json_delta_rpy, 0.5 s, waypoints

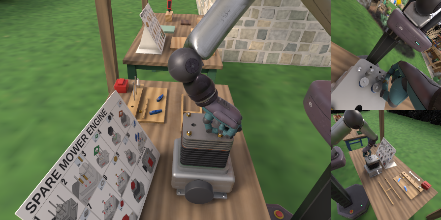R 376 1 217, 0 0 -100, -99 11 0, 2, tips 18 34 106, 18 58 109, 7 44 66, -10 40 58, -21 39 53. Base. Camera 512 459 628, 3 -81 -59, -100 -6 3

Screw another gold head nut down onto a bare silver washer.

{"arm": {"position": {"x": -0.6, "y": -1.1, "z": 0.1}, "rotation": {"roll": -0.2, "pitch": -0.1, "yaw": 60.0}, "grip": 0.06, "thumb": {"thumb_x": -0.2, "thumb_y": -2.0, "thumb_z": 0.1}, "index": {"index_x": -0.7, "index_y": 4.4, "index_z": 0.0}, "middle": {"middle_x": 0.0, "middle_y": 0.0, "middle_z": 3.4}, "ring": {"ring_x": 0.1, "ring_y": -0.8, "ring_z": 3.0}, "little": {"little_x": -0.4, "little_y": 0.0, "little_z": 2.9}}, "base": {"forward": 0.0, "left": -0.2, "turn_left": 0.0}}
